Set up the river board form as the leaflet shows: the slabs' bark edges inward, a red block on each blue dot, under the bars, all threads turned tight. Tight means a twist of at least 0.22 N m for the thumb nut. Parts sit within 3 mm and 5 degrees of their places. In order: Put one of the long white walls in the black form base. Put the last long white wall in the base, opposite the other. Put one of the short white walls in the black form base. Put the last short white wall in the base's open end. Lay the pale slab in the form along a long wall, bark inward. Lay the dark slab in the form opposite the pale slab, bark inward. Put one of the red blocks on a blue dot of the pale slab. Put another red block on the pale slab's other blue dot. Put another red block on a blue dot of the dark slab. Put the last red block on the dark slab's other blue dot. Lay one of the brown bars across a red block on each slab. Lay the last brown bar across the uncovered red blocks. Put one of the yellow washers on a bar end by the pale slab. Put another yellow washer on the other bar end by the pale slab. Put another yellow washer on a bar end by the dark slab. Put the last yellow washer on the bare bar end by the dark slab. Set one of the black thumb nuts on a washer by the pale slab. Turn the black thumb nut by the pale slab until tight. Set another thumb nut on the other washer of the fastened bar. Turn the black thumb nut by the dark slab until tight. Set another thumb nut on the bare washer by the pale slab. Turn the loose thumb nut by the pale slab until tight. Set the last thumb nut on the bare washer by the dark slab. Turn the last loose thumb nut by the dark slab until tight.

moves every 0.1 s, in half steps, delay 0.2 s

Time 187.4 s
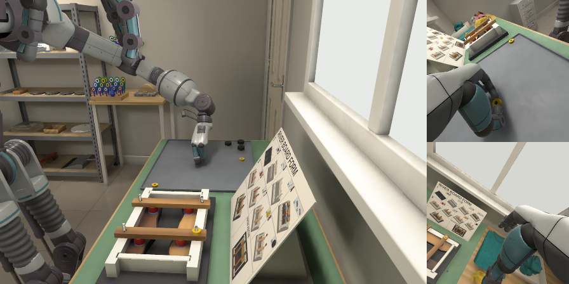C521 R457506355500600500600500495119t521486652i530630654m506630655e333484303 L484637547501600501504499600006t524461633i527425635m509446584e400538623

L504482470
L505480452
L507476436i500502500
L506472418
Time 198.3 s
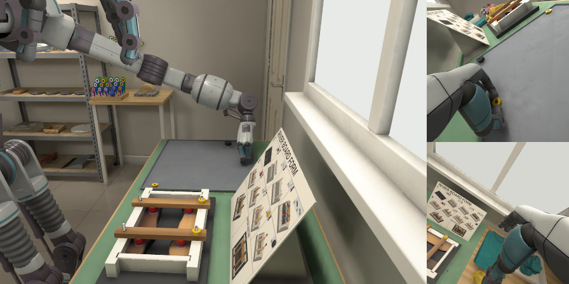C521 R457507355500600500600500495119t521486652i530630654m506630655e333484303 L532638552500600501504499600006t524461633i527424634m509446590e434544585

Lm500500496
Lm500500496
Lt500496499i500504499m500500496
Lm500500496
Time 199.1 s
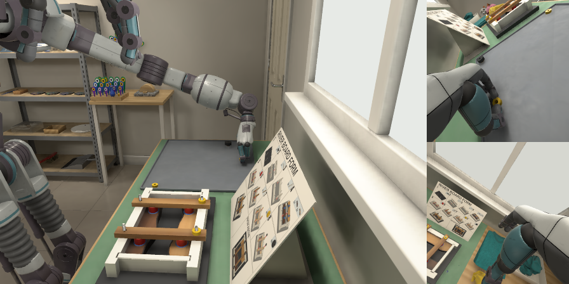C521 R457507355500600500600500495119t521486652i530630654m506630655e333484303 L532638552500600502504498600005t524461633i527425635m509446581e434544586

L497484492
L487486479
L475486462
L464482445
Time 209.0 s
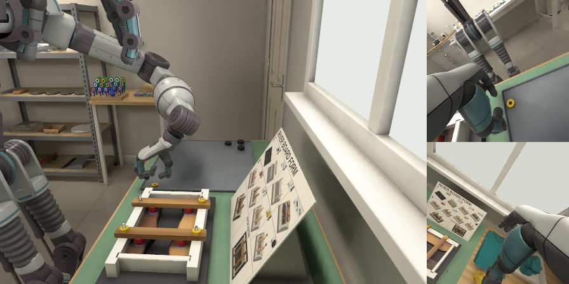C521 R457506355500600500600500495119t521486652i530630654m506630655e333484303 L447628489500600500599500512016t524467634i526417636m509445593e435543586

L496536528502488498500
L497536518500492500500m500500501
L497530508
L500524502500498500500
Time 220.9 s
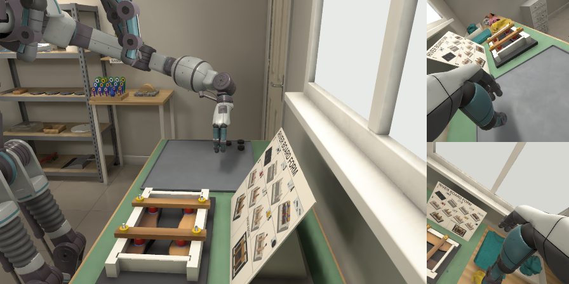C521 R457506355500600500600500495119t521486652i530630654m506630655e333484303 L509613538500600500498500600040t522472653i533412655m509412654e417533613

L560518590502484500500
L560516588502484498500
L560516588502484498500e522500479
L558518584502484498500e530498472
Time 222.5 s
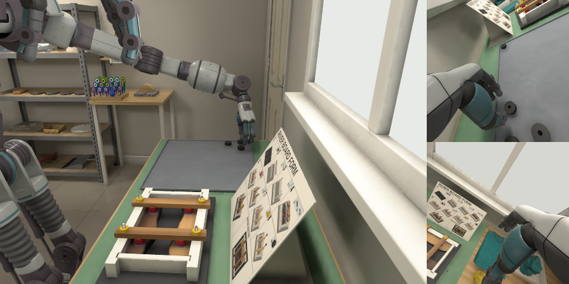C521 R457507355499600501600501495119t521486652i530630654m506630655e333484303 L534625581500600502470498595040t522472653i533412655m509412654e424537605

L498530498
L500516498
hold
hold
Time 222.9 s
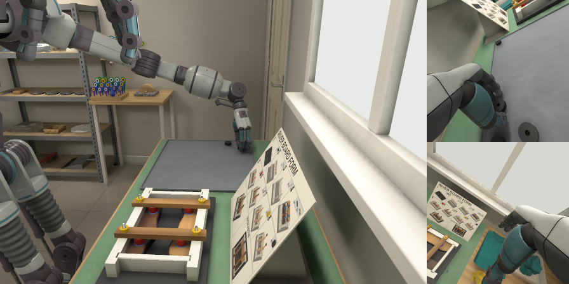C521 R457507355500600500600500495119t521486652i530630654m506630655e333484303 L532632581501600502470499595040t522472653i533412655m509412654e423540603

Lt500497500i500504500m500503500
Lt500495500i500505500m500504500
Lt500495500i500506500m500504500
Lt500495500i500506500m500504500
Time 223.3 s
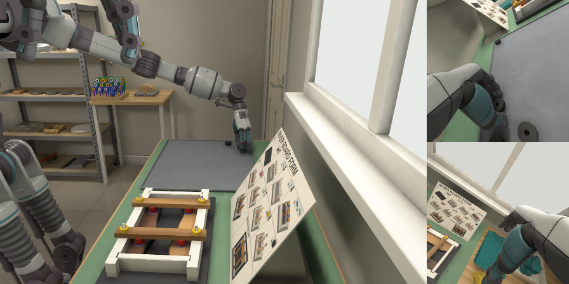C521 R456506355500600500600500495119t521486652i530630654m506630655e333484303 L532632581501600502470499595037t522471653i533414655m509413654e423540603

Lt500496500i500506500m500504500
L500500500t500499500i500506500m500504500
Lt500501499i500500499m500504500
Lt500495499i500503499m500501500
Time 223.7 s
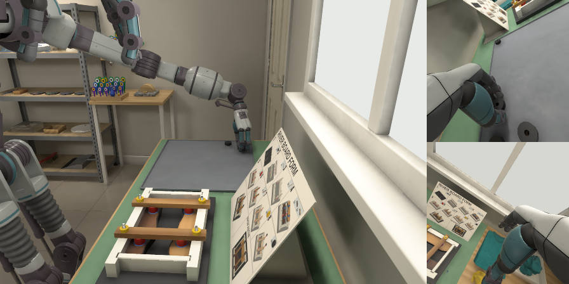C521 R457507355500600500600500495119t521486652i530630654m506630655e333484303 L532632581501600502470499595027t522466654i534420655m509419654e423540603

Lt501487497i499505498m500502498
Lt501485497i499507498m500503498
Lm500504498
hold
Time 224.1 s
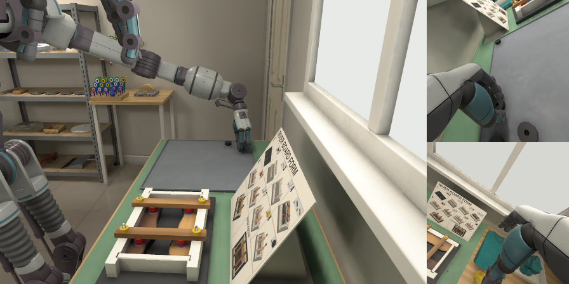C521 R457507355500600500600500495119t521486652i530630654m506630655e333484303 L532633581501600502470499595024t521465653i534421655m509419654e423540603

hold
L495494486500498500500
L492488469500494500500e484488521
L485482451500492500500e478486530
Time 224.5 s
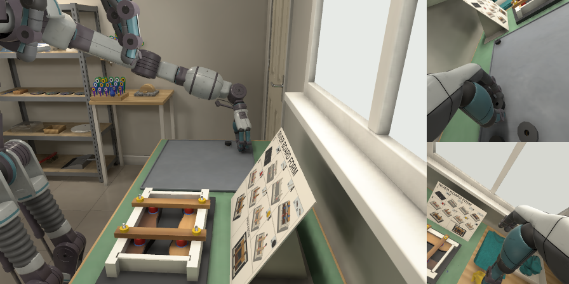C521 R457507355500600500600500495119t521486652i530630654m506630655e333484303 L531632580501600502469499595024t521465653i534421654m509419654e423540604

L481476434500488500500i499508498m500505498e473486534
L474478418500486502500t502486496m500506498e472488534
L475472406498484500500t502484496i498509498m500507498e476486532
L471472400498482500500t502483496i498510498e480484527
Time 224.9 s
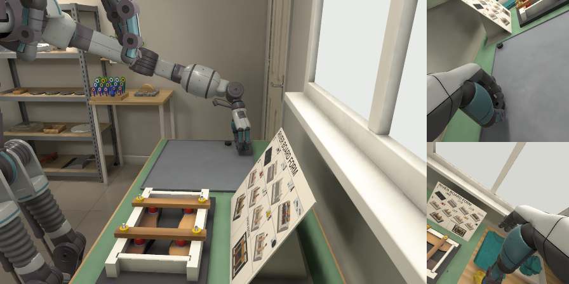C521 R457507355499600500600501495119t521486652i530630654m506630655e333484303 L528629569500600503463498593024t521465653i534421654m509420654e418537610

L469474400498482500500e487484519
L471472398498482500500e495484512
L469478398498482500500e502488506
L469478398498482500500e506490500
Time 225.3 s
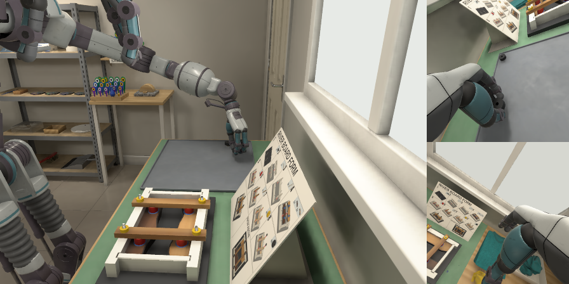C521 R457506355500600500600500495119t521486652i530630654m506630655e333484303 L521622545500600502449498586023t521464653i534421655m509420654e415533615

L471474398498482500500e510492495
L471478398498482500500e515498487
L469482396498482500500e517506481
L471478398498482500500e520510477
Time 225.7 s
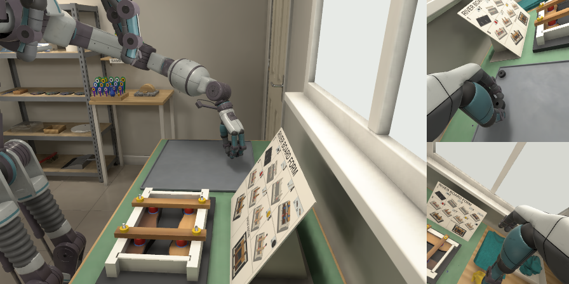C521 R457506355500600500600500495119t521486652i530630654m506630655e333484303 L516618526500600502440498580023t521464653i534421655m509420654e417531613

L469480398498482500500
L467484397500482500500
L471482396500482500500
L471482396500482500500
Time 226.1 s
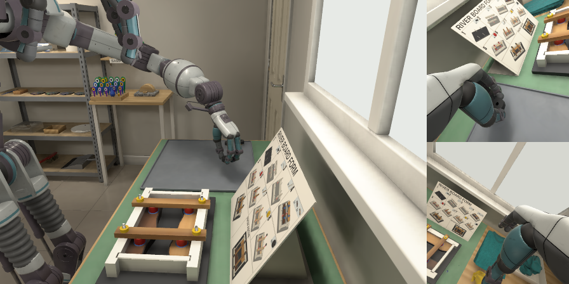C521 R457507355499600500600501495119t521486652i530630654m506630655e333484303 L508614501499600501428499570023t521464653i534421655m509420654e422535607

L467486395500482500500e530532444
L469486396500482498500e530532440
L471484396500482498500e531534432
L469488396500482500500t503484495i498510496e531538426
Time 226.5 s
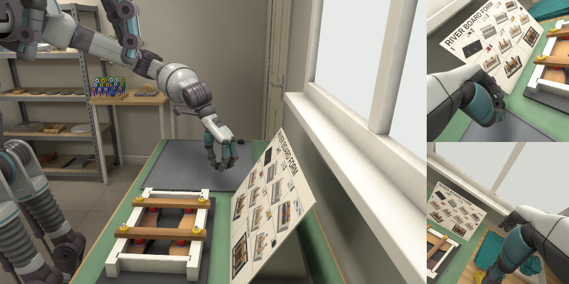C521 R457506355500600500600500495119t521486652i530630654m506630655e333484303 L502610479500600501420499560023t521464653i534421655m509420654e428542596

L469488398500482500500e530536420
L469492402500482500500e528534418
L472492408500484498500e524530419
L476496420500486500500e519526427
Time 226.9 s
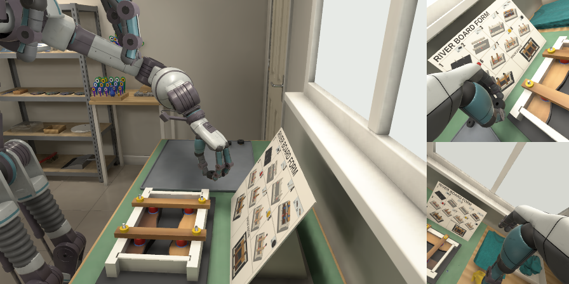C521 R457506355499600500600501495119t521486652i530630654m506630655e333484303 L497608460499600500413499550023t522464653i534421654m509420654e434549579

L481498434500490500500e515520437
L485500453500492500500e509514453
L488506469500494500500t502486497i499509498m500506498
L495504482t502489497i499507498m500504498
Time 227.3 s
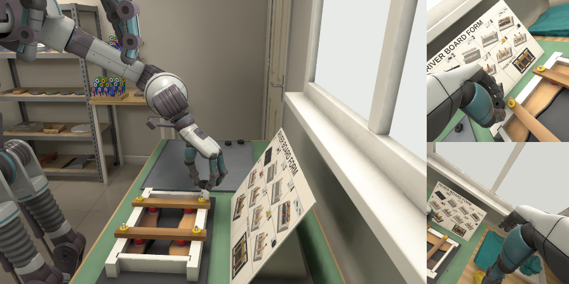C521 R457506355500600500600500495119t521486652i530630654m506630655e333484303 L492607444499600500409499541023t522464653i534421654m509420654e437554566

L497502490
L498500496500500498500
hold
hold
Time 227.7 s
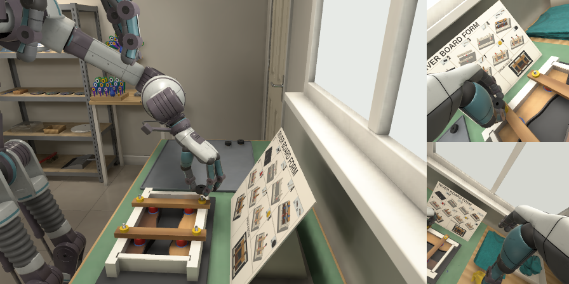C521 R457506355500600500600500495119t521486652i530630654m506630655e333484303 L491607440499600500408500539024t522465653i534421655m509420654e438555563

hold
L502502502
L502506504
L502510502
L500514500
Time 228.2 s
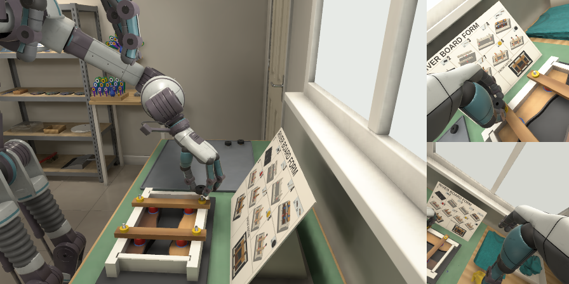C521 R457506355500600500600500495119t521486652i530630654m506630655e333484303 L491608440500600500408500539024t522465653i534421654m509420653e437555564

L502514500
L504510502
L504508500
L500508500
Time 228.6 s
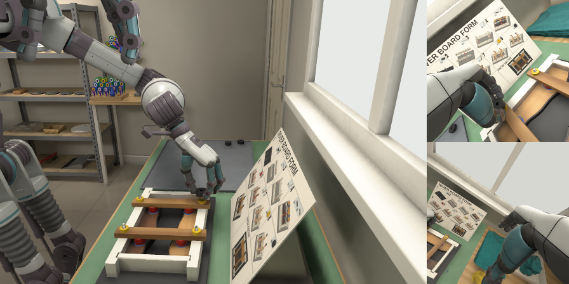C521 R457507355500600500600500495119t521486652i530630654m506630655e333484303 L491611441500600500408500539024t522465653i534421654m509420653e437557564

hold
hold
L500502500500540502500e512470527
L500502500500580502500
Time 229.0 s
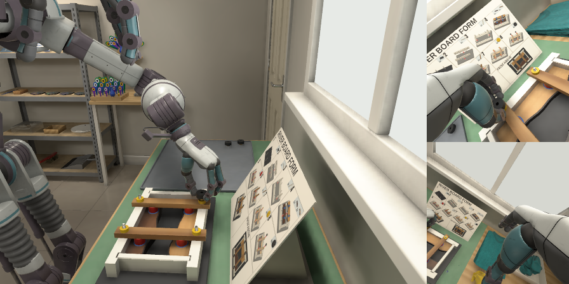C521 R457506355500600500600500495119t521486652i530630654m506630655e333484303 L491612441500600500408500539024t523465653i534421654m509420653e436557563

L500500502500588500500t501487497i498508498m500505499
L500500500498580500500t501485497i498509498
L500502500498574502500t501484496i498510497m500507498e531434508
L500502500498570502500e534432496
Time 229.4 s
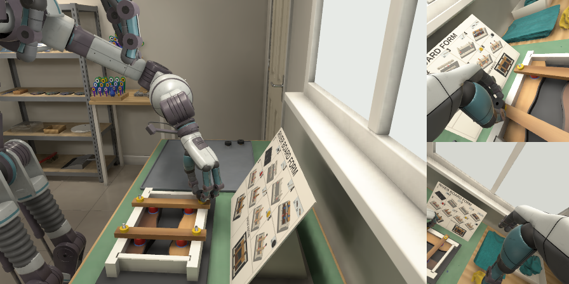C521 R457506355500600500600500495119t521486652i530630654m506630655e333484303 L491612441501600501444500583023t523464653i534421655m509420653e441545570

L502500498498566502500
L500500498500562504500t501485496i499509498m500506498
L500500498498544502500t500493498i499504499m500502499
L500500498498522502500t500499500i500499500m500499500
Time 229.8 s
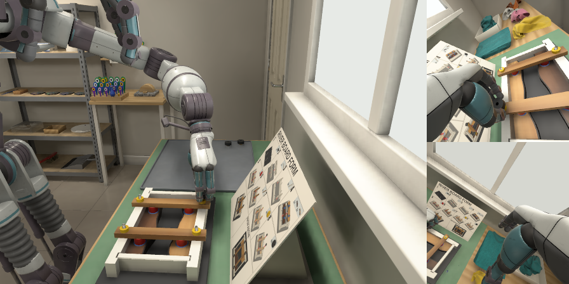C521 R457507355499600500600501495119t521486652i530630654m506630655e333484303 L491612441500600501489499599023t522464653i534421654m509421653e447535568

Lt500500499
Lt500501500i500499500m500499500
Li500499500m500499500
Lt500501500i500498500m500498500
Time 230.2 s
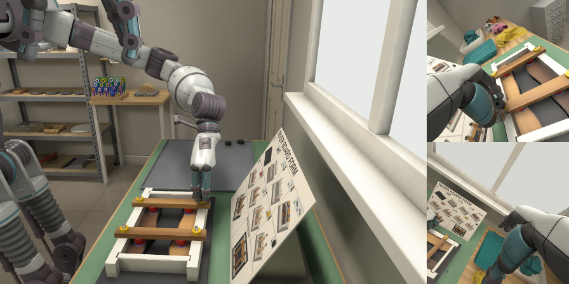C521 R457506355500600500600500495119t521486652i530630654m506630655e333484303 L491612441500600500498500600027t523467653i534420655m509419654e447536567

Lt500504500i500494500m500493500
Lt499506500i500493500
Lm500496501
Lt499502500
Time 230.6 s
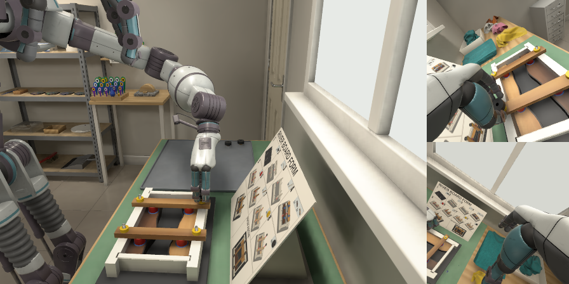C521 R457506355500600500600500495119t521486652i530630654m506630655e333484303 L491612441500600500498500600034t522470653i534416655m509414654e447536567

hold
hold
L517500487500492500500
L540498469502482500500
L538496447502476500500e520490449
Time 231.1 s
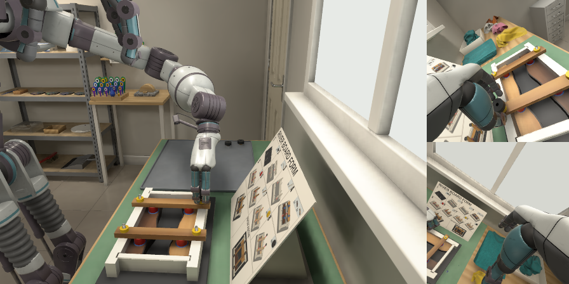C521 R457506355500600500600500495119t521486652i530630654m506630655e333484303 L493612440500600500496500600040t521473653i534412655m509412655e447536566

L519498427500474500500t500497500e520492445
L487500435500474498500
L459500461500474498500t505494500
L449498506498474498500t506497500
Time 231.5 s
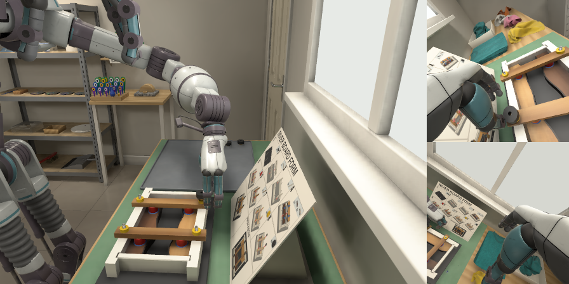C521 R457507355499600500600501495119t521486652i530630654m506630655e333484303 L498611429499600501481499598043t517475653i534412655m509412655e451535556

L454498549498474498500t502500500
L481500569500474500500
L513502567500476500500t498504501
L545504543500476500500t497504500
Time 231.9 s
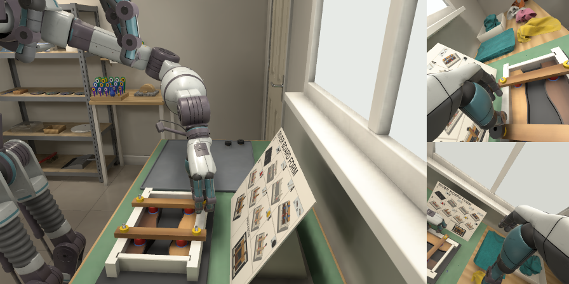C521 R456506355500600500600500495119t521486652i530630654m506630655e333484303 L489611434500600500460500592037t524469653i534412655m509412655e447537566

L563502513500476500500e503498492
L560502476500476500500
L546500445502474500500t499498500
L513504437502474500500t500496500
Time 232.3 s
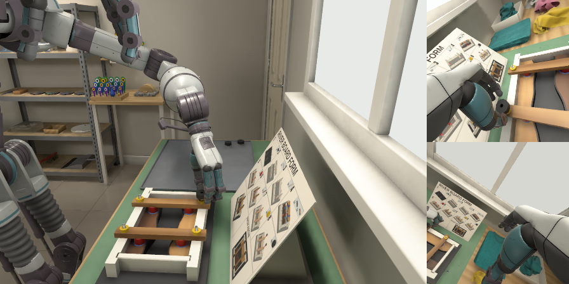C521 R457506355500600500600500495119t521486652i530630654m506630655e333484303 L498611439499600500446500584043t521475653i534412655m509412655e447537566

L480502446500476498500t503495500
L451500480500474498500t505497500
L436500520500474498500t506500500
L452500553500474498500e477520548
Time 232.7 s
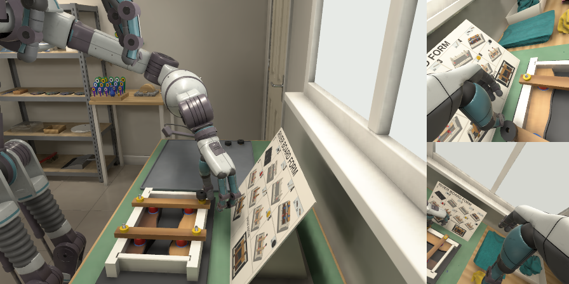C521 R457507355499600500600501495119t521486652i530630654m506630655e333484303 L500612428499600500432499573037t518470653i534412655m509412655e447542557

L481502569500474498500t501505501e478510553
L518502561502476500500t498506501
L549502542502476500500t496505501
L564502505502476502500t496502500
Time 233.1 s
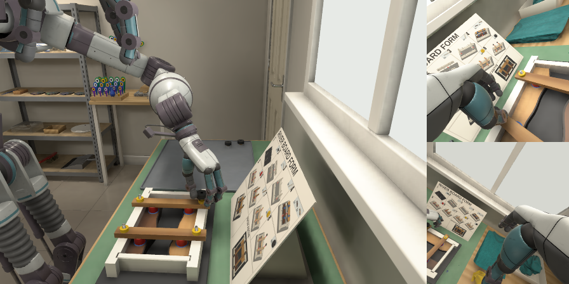C521 R456506355500600500600500495119t521486652i530630654m506630655e333484303 L493611440500600500418500557040t525473653i534412655m509412655e442546567

L566504473502476500500t496498500
L540502451500476500500t499496500e517508431
L504500444500474498500t503494500
L463500461500474498500t505496500
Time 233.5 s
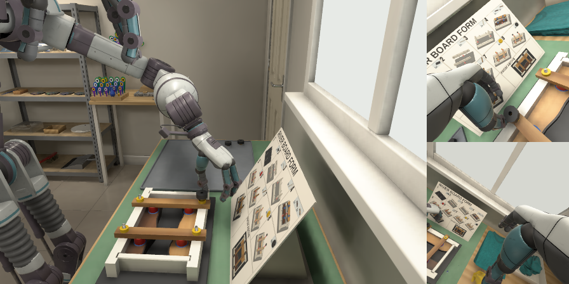C521 R457506355499600500600501495119t521486652i530630654m506630655e333484303 L505612438499600500409499541043t517475654i534412655m509412655e445547559

L433502489502474498500t505499500
L434502523502474500500t502503500e483524513
L450504549502476500500t499508501e482516531
L488504561502476500500t497508501e485508535
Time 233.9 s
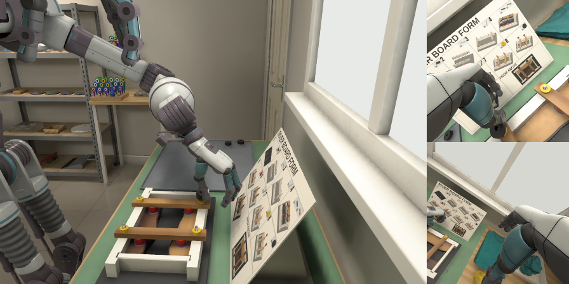C521 R457507355499600501600501495119t521486652i530630654m506630655e333484303 L497611433499600500403499526033t525465653i534412655m509412655e443552554

L524502560502476500500t495505500e492502526
L554502536502476502500e502496496
L570502507502476502500t497498499e513496465
L556502474502476500500t499497500e516500439
